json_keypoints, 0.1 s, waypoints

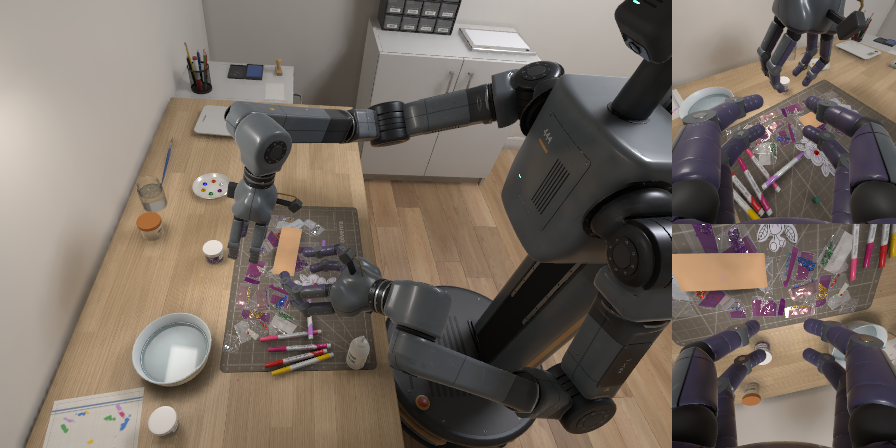R 721 7 134, 16 11 -98, 13 98 13, 55, tips 22 -39 176, 22 35 176, -22 35 176, -22 -35 176. L 603 114 178, 72 -55 -43, -61 -79 0, 52, tips 22 35 176, 22 -36 176, -22 -35 176, -22 36 176. Camera 624 567 834, -11 -66 -74, -99 6 10
{"right": {"points": [701.5, -5.8, 252.0, 716.3, -29.4, 129.5, 725.7, 43.9, 139.2], "thumb": [22.1, -39.2, 176.4], "index": [22.1, 34.6, 176.4], "middle": [-22.1, 35.4, 176.3], "ring": [-22.1, -35.3, 176.3]}, "left": {"points": [517.0, 180.3, 229.5, 581.0, 85.8, 177.8, 624.7, 142.7, 177.8], "thumb": [22.3, 35.2, 176.3], "index": [22.1, -35.7, 176.0], "middle": [-22.1, -35.3, 175.8], "ring": [-22.1, 36.1, 175.9]}}

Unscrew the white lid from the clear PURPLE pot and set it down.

{"right": {"points": [733.9, -25.6, 252.7, 743.1, -47.1, 130.3, 756.6, 18.2, 138.3], "thumb": [22.1, -35.2, 175.4], "index": [22.1, 26.6, 174.4], "middle": [-22.1, 26.4, 174.3], "ring": [-22.1, -26.3, 174.3]}, "left": {"points": [555.1, 148.3, 218.9, 619.1, 53.5, 167.8, 663.1, 110.4, 167.8], "thumb": [22.3, 34.4, 175.3], "index": [22.1, -36.0, 176.1], "middle": [-22.1, -35.2, 175.9], "ring": [-22.1, 36.1, 176.0]}}
